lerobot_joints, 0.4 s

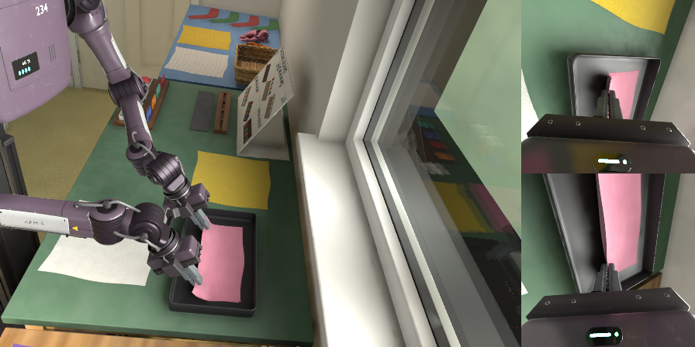R joints 2 2 -16 92 -4 -60 -85, 554 -96 36, 52 15 -84, 81 23 54, 2. L joints 15 19 -57 93 31 -73 -47, 506 78 36, 52 14 -84, 81 23 54, 2. Torso joints 795. Base. Camera 737 -670 846, -11 78 -61, 95 26 16
{"right_j1.pos": 1.6, "right_j2.pos": 2.0, "right_j3.pos": -16.0, "right_j4.pos": 91.7, "right_j5.pos": -3.7, "right_j6.pos": -59.7, "right_j7.pos": -85.3, "right_grip.pos": 2, "left_j1.pos": 15.2, "left_j2.pos": 18.8, "left_j3.pos": -56.9, "left_j4.pos": 93.4, "left_j5.pos": 30.8, "left_j6.pos": -73.4, "left_j7.pos": -47.1, "left_grip.pos": 2, "t1.pos": 794.7, "forward.pos": 0.0, "left.pos": 0.0, "turn_left.pos": 0.0}

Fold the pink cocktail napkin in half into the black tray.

{"right_j1.pos": -0.7, "right_j2.pos": 3.0, "right_j3.pos": -16.2, "right_j4.pos": 92.2, "right_j5.pos": -3.4, "right_j6.pos": -56.3, "right_j7.pos": -85.2, "right_grip.pos": 0, "left_j1.pos": 15.7, "left_j2.pos": 19.9, "left_j3.pos": -60.8, "left_j4.pos": 92.9, "left_j5.pos": 33.7, "left_j6.pos": -71.9, "left_j7.pos": -45.7, "left_grip.pos": 0, "t1.pos": 794.7, "forward.pos": 0.0, "left.pos": 0.2, "turn_left.pos": 0.0}
